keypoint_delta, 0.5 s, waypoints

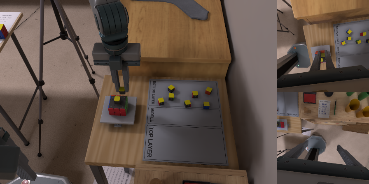R -212 406 102, 0 100 0, -17 0 -99, 128. L -83 641 553, 0 100 0, 100 0 -7, 17. Base. Camera 1603, -4 77 64, 100 5 0

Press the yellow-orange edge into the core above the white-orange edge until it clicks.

R500500500501500500500500500 L487500495481501501515500499 B500500500
